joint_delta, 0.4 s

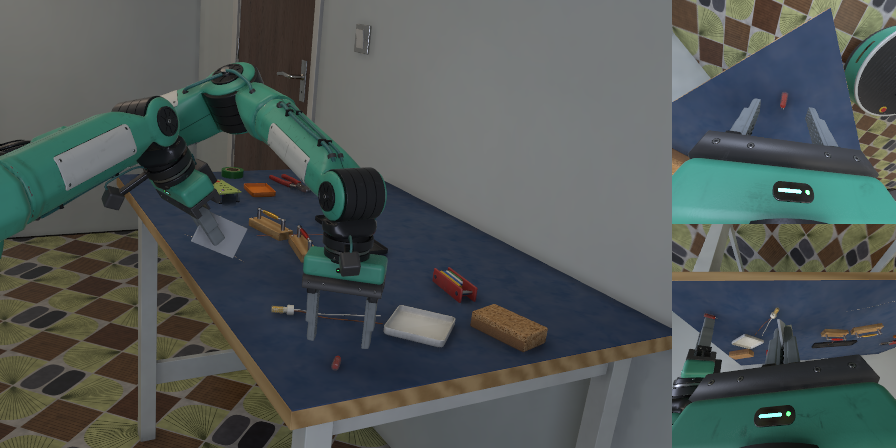R joints 103 -6 -78 89 -93 71 -150, 468 285 149, 19 51 -84, -93 36 0, 2. L joints -58 146 50 77 121 -77 140, 696 290 52, 0 0 -100, -94 -34 0, 68. Torso joints 403. Camera 1106 -526 511, -44 84 -31, 87 49 9

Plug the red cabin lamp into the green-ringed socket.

R505499507496506506497498 L499500501502499501502500 T490
